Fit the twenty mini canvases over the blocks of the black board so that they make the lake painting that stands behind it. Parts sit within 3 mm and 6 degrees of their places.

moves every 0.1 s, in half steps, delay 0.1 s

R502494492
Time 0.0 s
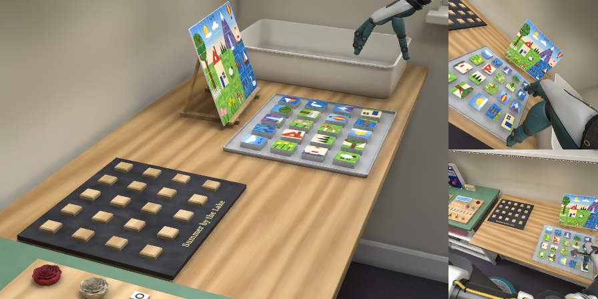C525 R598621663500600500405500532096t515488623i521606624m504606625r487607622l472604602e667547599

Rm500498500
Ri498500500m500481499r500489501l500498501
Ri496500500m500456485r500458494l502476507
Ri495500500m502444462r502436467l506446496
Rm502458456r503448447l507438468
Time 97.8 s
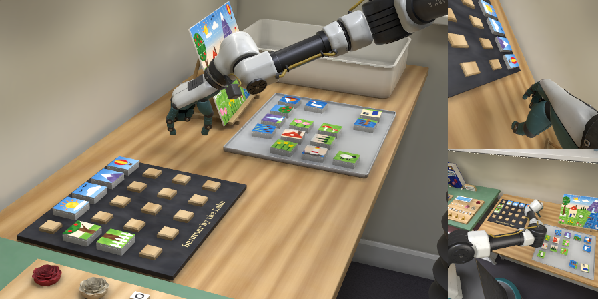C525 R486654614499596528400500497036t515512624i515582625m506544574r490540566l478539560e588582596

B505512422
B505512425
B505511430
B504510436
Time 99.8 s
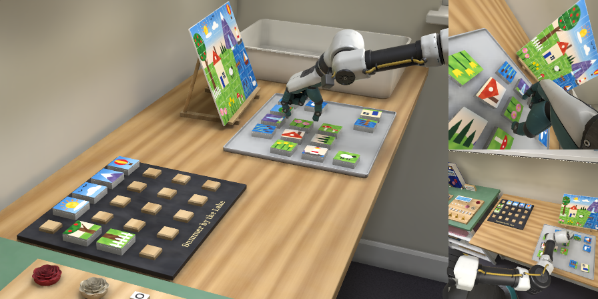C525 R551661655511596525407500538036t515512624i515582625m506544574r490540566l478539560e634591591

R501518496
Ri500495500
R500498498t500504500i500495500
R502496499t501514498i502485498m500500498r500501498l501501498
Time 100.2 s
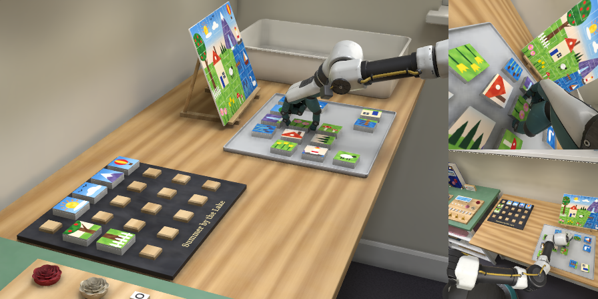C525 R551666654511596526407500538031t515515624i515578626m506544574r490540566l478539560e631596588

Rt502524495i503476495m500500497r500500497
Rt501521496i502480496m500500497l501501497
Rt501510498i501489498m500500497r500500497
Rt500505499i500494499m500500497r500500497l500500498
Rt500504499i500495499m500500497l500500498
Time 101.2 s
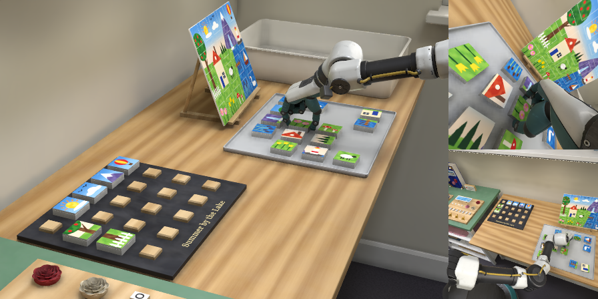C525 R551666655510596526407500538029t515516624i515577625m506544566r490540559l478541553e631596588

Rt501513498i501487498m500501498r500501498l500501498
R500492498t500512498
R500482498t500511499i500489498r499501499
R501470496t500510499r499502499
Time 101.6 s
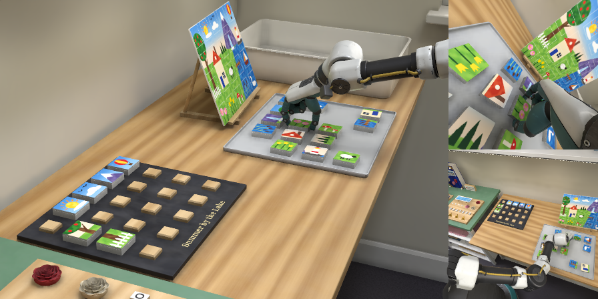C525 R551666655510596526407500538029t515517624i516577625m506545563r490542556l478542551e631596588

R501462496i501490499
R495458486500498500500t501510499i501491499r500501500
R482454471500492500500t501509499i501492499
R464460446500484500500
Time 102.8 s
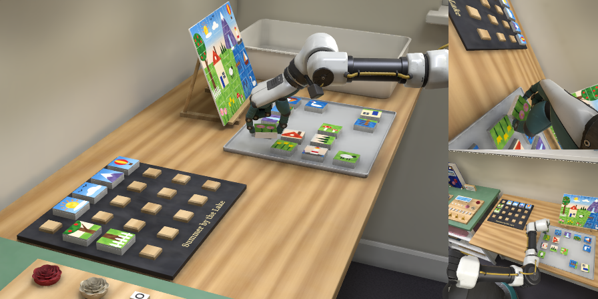C525 R524655615499596528400500495030t515516624i515577625m506545563r490543556l478542551e625604581

R425498370500460502500
R428498373500460500500
R430496372500460500500
R432496372500460500500
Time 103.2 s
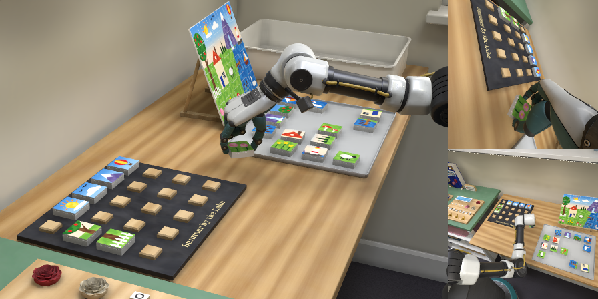C525 R509655589491596526406500467030t515516624i515577625m506545563r490543556l478542551e611615565

R435498371500462500500
R437496371500462500500
R437496369498460500500
R438496367498460501500
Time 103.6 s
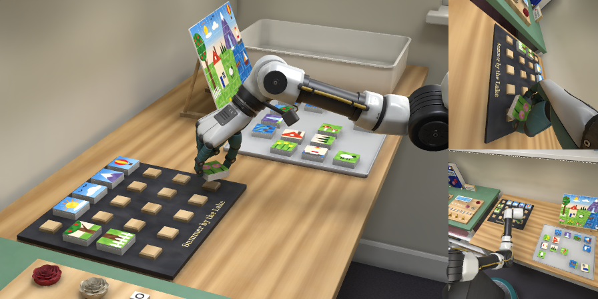C525 R495655563484596523418501443030t515516624i515577625m506545563r490543556l478542551e596618547

R440496366500460502500
R443496364500460500500
R444496367500462500500
R448498374500464500500
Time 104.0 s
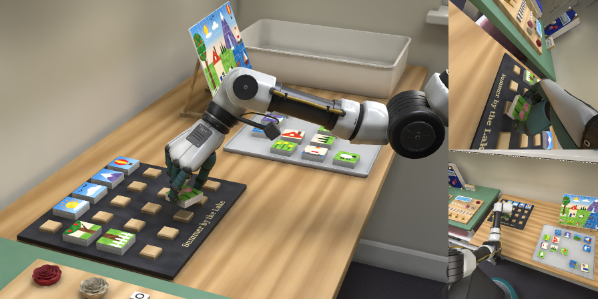C525 R482655535479596517438500422030t515516624i515577625m506545563r490543556l478542551e582613530

R454504384500466502500
R467508408500472500500
R476512430500480500500
R486508455500488500500
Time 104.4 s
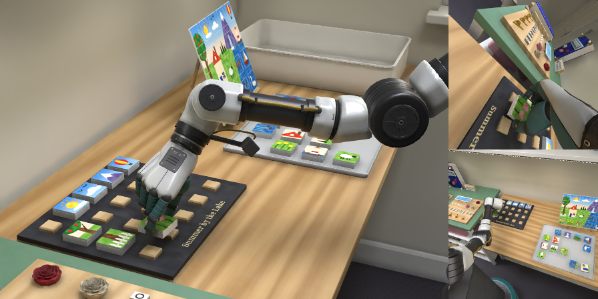C525 R473656512475596512458500409030t515516624i515577625m506545563r490543556l478542551e570602518

R495504478
R500500492500498502500
hold
hold
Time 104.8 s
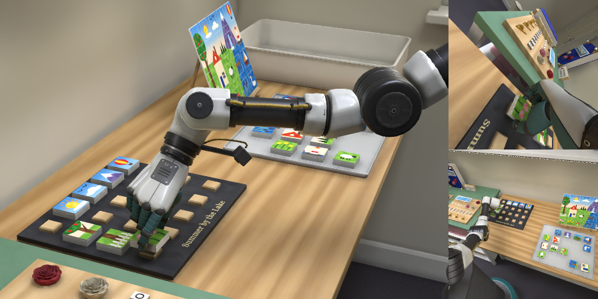C525 R470658506475596510463500407030t515516624i515577625m506545563r490543556l478542551e566598515

R502496499
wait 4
R504496501
hold
hold
hold
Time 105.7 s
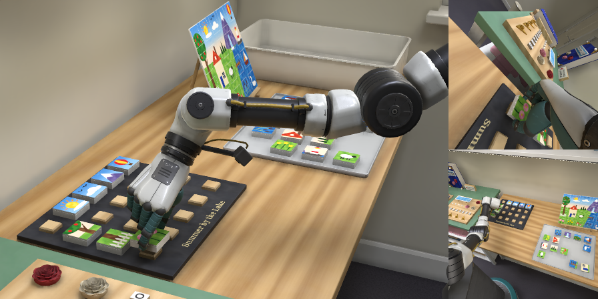C525 R471658506474596510463500407030t515516624i515577625m506545563r490543556l478542551e567598516

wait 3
R502504499
R502512499
R502522499
R500522498t500506499i501494499
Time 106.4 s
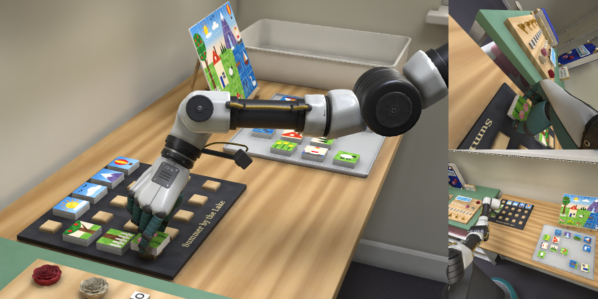C525 R471660506474596510463500407030t515516624i515577625m506545563r490543556l478542551e566598516

R502518499t500502500i500498500
R502508499t500499500i500501500
Rt500497500i500503500
Rt500496500i500504500
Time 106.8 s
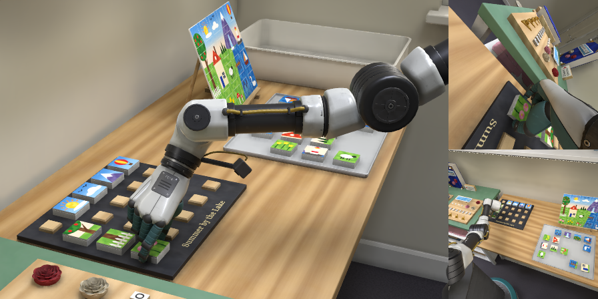C525 R471664506474596510463500407032t515515624i515578625m506545563r490543556l478542551e565596516

hold
Rm500499504r500499502l500499501
Rm500498507r500500504l501498505
R503492497m500498508r500499504l500499503
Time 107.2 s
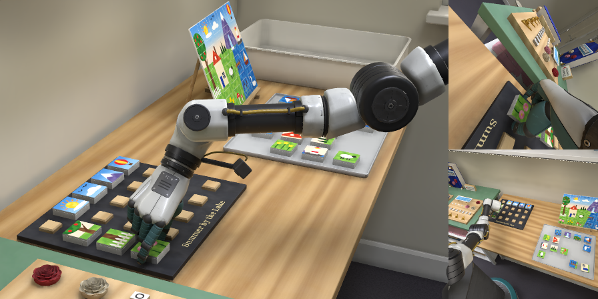C525 R471664506474596510463500407036t515512624i515581625m506544565r490543557l478542552e565596516

R503482497m500500506r500497504l501498505
R503472497m500501504r500497504l501499504
R502464499t500501500m500501503r500498504l501499504
R507462506500502500500r500500502
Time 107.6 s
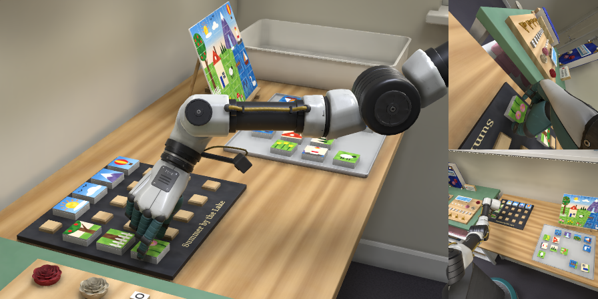C525 R471660506474596510463500407036t515511624i515581625m506544573r490540563l479539557e566597516

R513462515500508500500r500500502l500500502
R525472533500520500500r500500502l500500501
R537486550500530500500
R550496572500542500500r500501501
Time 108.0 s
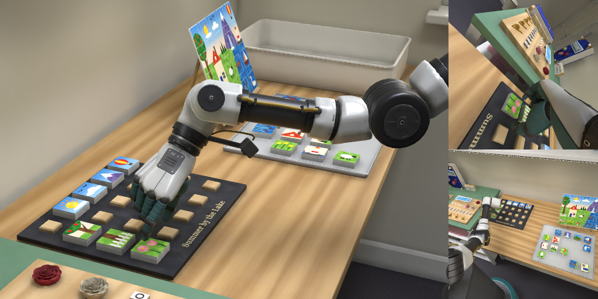C525 R474654511475596512455500411036t515512624i515581625m506544574r490540565l479539560e571603516

R561496589500552500500
R570498601500558500500
R575498605500562500500
R576498609500564498500
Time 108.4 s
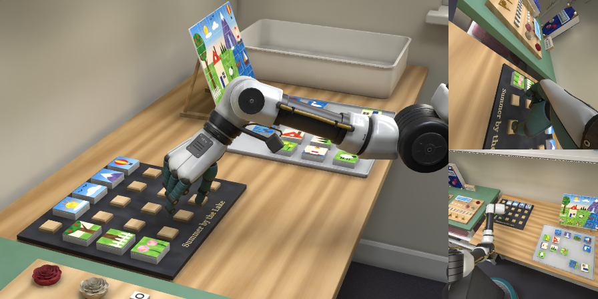C525 R486654530481596520426499433036t515512624i515581625m506544574r490540566l479539560e586616522

R577496607500564498500
R578496610502566500500
R581498608502566500500
R579496606500564500500
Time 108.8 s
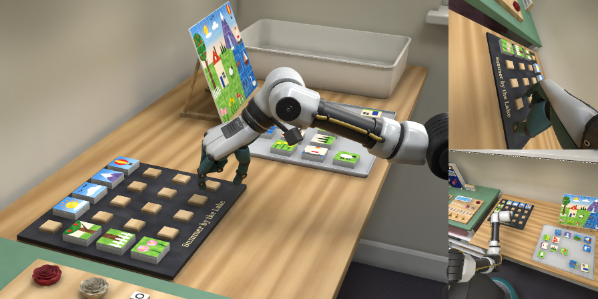C525 R502654553492596526404499473036t515512624i515581625m506544574r490540566l479539560e602624531

R581496606500564498500
R581498606500564498500
R581498606502564499500
R585498607502566500500
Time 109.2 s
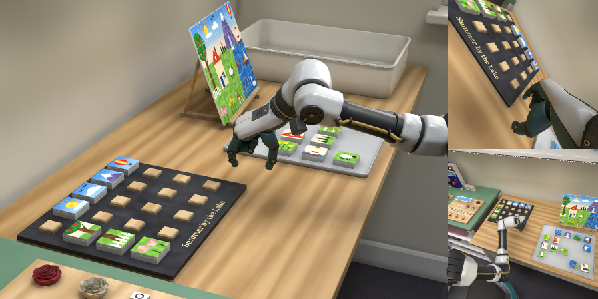C525 R518655575505596527401500517036t515512624i515581625m506544574r490540566l479539560e615625544

R585496605500566500500
R586498603500566500500
R587496606500566498500
R588498604500564498500
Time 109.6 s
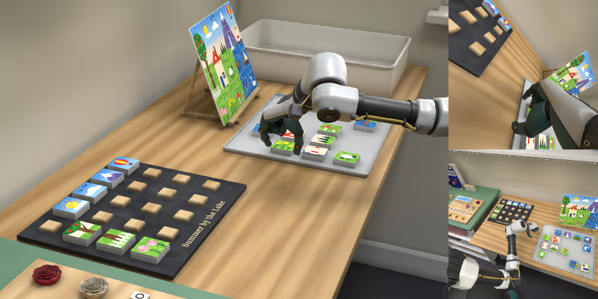C525 R536654597516596522419500559036t515512624i515581625m506544574r490540566l479539560e626621560

R590498604500566498500
R590498602500566500500
R591496600500566500500
R595496601500566498500
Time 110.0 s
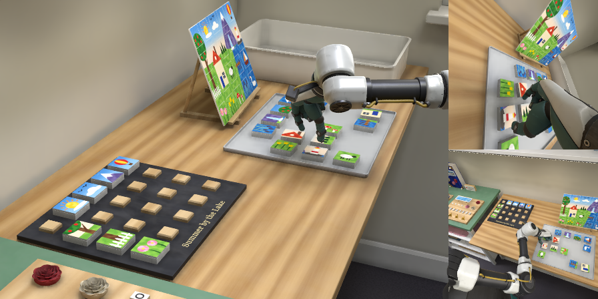C525 R554655619524596512454500589036t515512624i515581625m506544574r490540566l479539560e634609576

R595496601500564498500
R597496602500564500500
R595496599502564500500
R593500593502562499500
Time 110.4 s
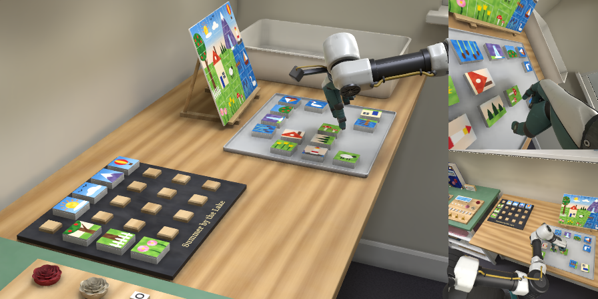C525 R573655640527596500497501600036t515512624i515581625m506544574r490540566l479539560e638593590

R585508581500556498500
R571516565500546500500
R552520548500534500500
R533520527500520500500
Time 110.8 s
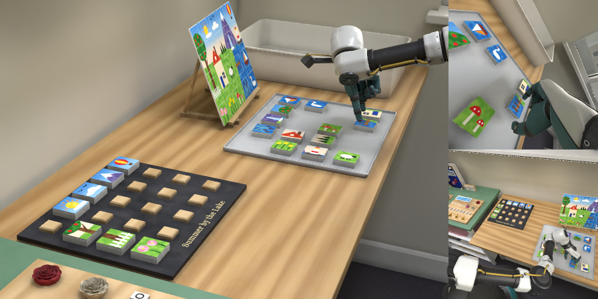C525 R589657656525596490534501594036t515512624i515581625m506544574r490540566l479539560e636588593

R516512510502510499500
R506502501
hold
hold
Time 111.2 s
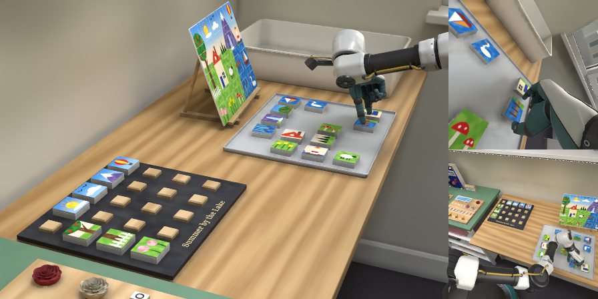C525 R592660659525596489540500591036t515512624i515581625m506544574r490540566l479539560e632592591

hold
hold
hold
R499496496
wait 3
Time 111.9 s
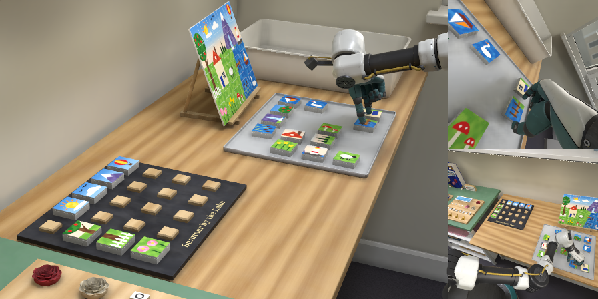C525 R592660659525596489540500592036t515512624i515581625m506544574r490540566l479539560e632592590

R501504496
R501514494498500500500
R501524494
R499524496t500505500i500495500
R499516496
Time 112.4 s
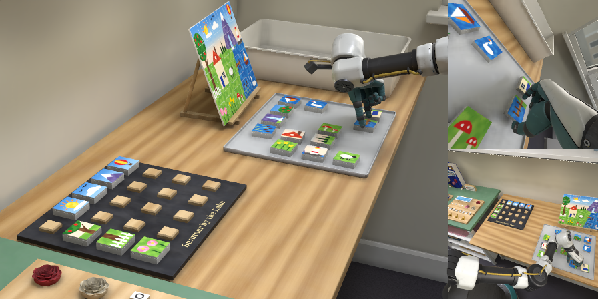C525 R592663659525596488540501592036t515512624i515581625m506544574r490540566l479539560e630595589

R501504496i500495500
Rt500504500i501496500
Rt500513498i501486498m500500498r500500498l500500498
Rt501523495i502478495m500500497r500500497l501500497
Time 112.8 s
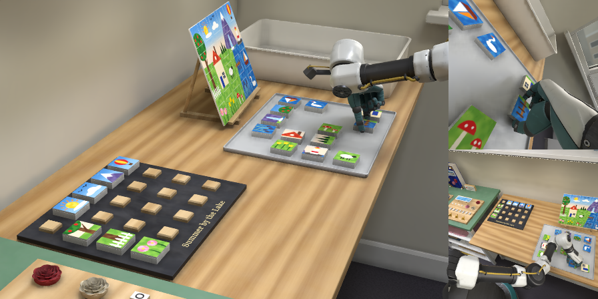C525 R592666658526596488540501592031t515515625i515578626m506544574r490540566l479539560e629597587

Rt501521496m500500497
R500496498t501519496i502481496m500500497r500500497l501501497
Rt501516497i502484497m500500497r500500497
Rt501513498i502487498m500500497l500500498
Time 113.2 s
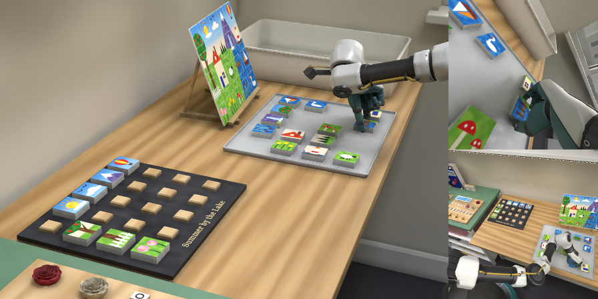C525 R592666658525596488540501592028t515517624i515576625m506544570r490540562l479540556e629597587

R500490498t501510499i502490499m500500497r500500497l500500498
R500482498t500509499i501491499m500500497l500500498
R501470496t500508499i500492499m500500497r500501497l500501498
R501462496i500492499m500500497l500501498
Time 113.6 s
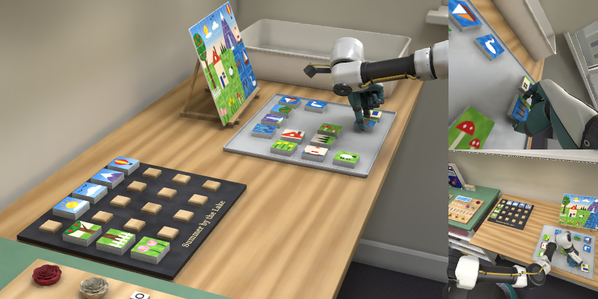C525 R592664659525596488540500592029t515516624i515577625m506544566r490540559l479540553e629596588

R492454492500494500500m500501498
R475452484500482500500r499501499
R452458468500466500500
R427468451500448500500
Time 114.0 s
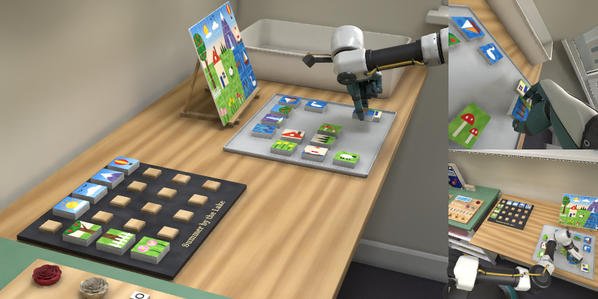C525 R589656657526596491532500595030t515516624i515577625m506545564r490541557l478541552e634590592

R408482436500432502500t500507499i501493499m500500501r500501500
R396490427500422502500l500500501
R391496422500418500500
R390498418500416500500t501509499i501491499
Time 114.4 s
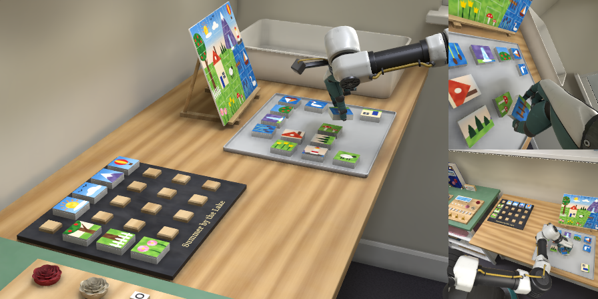C525 R570653644527596504485500599030t515516624i515577625m506545565r490542557l478541552e637589592

R393496416500416502500t501511499i501490499m500500499l501500499
R395496417500416502500i501489499r500500499
R397498415500414502500m500500498r500501499l500501499
R401498416500416502500i501490499
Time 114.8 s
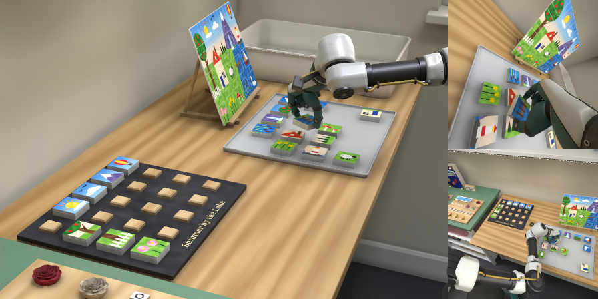C525 R549653628521596519432500573029t515516624i515577626m506545564r490542557l479541552e636599586

R402498414500416502500t501509499i501491499
R406498413500418502500t501508499i501492499
R408498414498418500500t501507499i501493499m500500501r500499501l501499501
R412498415498420500500t500506499i501494499m500500502
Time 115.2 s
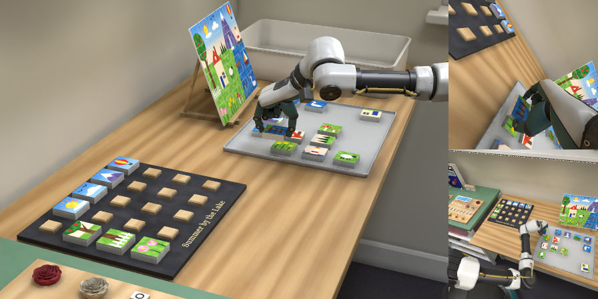C525 R529653611507596527403500523030t516516624i515577626m506545563r490543556l478542551e629608578

R412498413498420501500m500499503r500499502
R416498414500422502500t500508499i500493499l500500501
R417496410500420502500t500511499i500490499m500500501r499500500
R419496410500422500500t501513498i501488498m500501498r500501499l500500499
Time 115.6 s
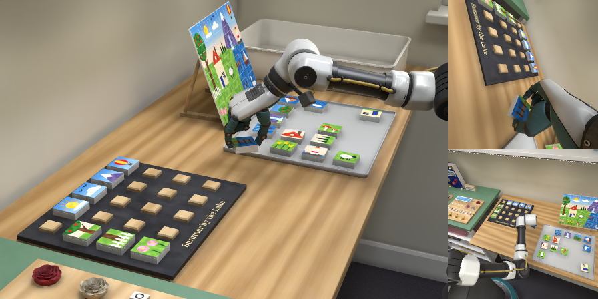C525 R511653593492596526405500469029t515516624i515577625m506544566r490542558l478541553e616612570

R422496413500424500500r500501498
R430496417500428502500t500511499i501489499l500501498
R445496431500440502500t500510499i501490499m500500499
R459496449500456502500t500509499r500500499
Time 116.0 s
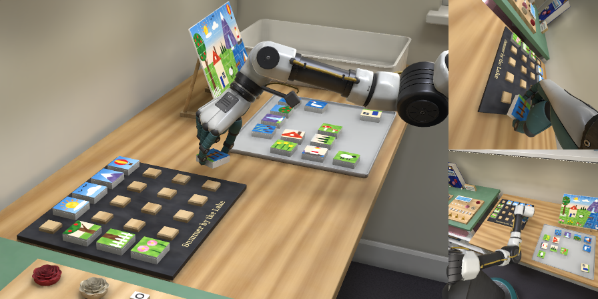C525 R495653576480596518433500426029t515517624i515577626m506545564r490543557l478542551e596611560

R475494467500472500500t500508499i501491499
R492496484500486500500t500507499i501492499l501500501
R499496494i501493499m500500501r500500501l501499501
hold
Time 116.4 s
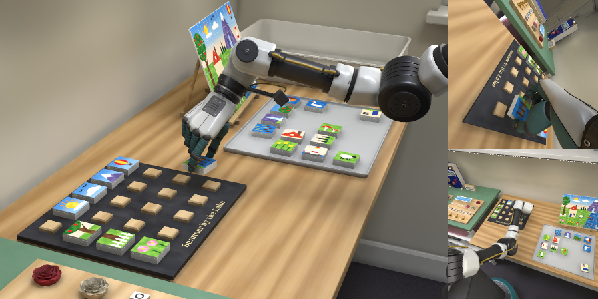C525 R490653570477596514447500415030t515516624i515577626m506545563r490543556l478542551e586606556

Rm500499502r500499502l501499501
Rt501508499i501491499
Rt501510499i501490499m500499500r499500500
Rm500501499r500501499l500501499
R503496497m500501498r500501498
B500497505
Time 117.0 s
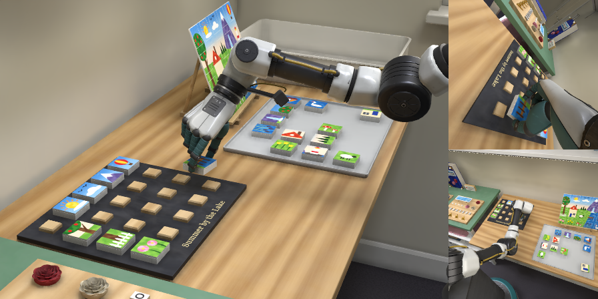C525 R490653570477596514447499415029t515516624i515577626m506545564r490543557l478541552e585606556

Rt500509499i500491499 B501487519
B502476537
Rt501508499i501492499 B503467550
Rt501507499i501492499m500500501r500500501l500500501 B504466552
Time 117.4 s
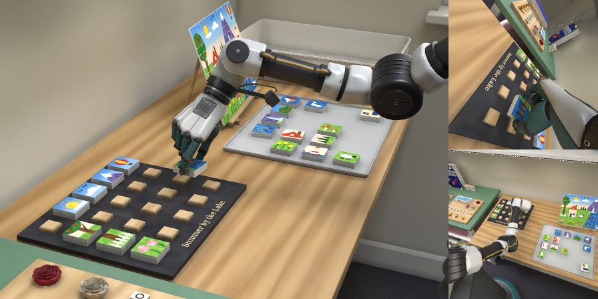C525 R484653565475596513453500412030t515516624i515577626m506545563r490543556l478542551e581606558

B503472542
Ri500493499m500499502 B501484524
R504490484t500508499i501492499l501499501
hold
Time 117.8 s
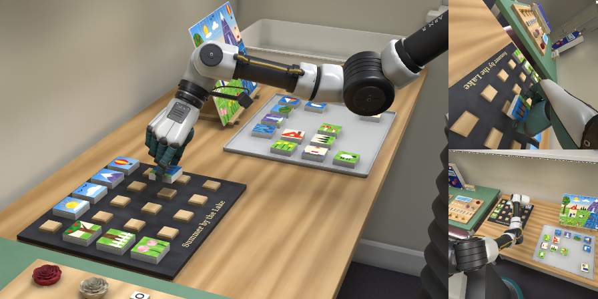C525 R473654561475596509462499407030t516516624i515577626m506544565r490543557l478542552e570606562

Rt500509499m500500499l501500500
hold
Ri500491499m500501499r500500499
Rl500500499
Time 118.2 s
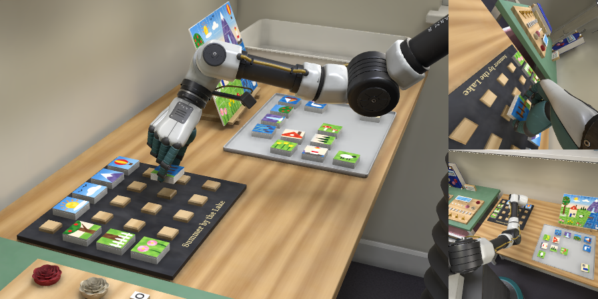C525 R474653559474596510462500407029t515516624i515577626m506544564r490543557l479541552e571607562

hold
hold
hold
Rt500508499i501492499
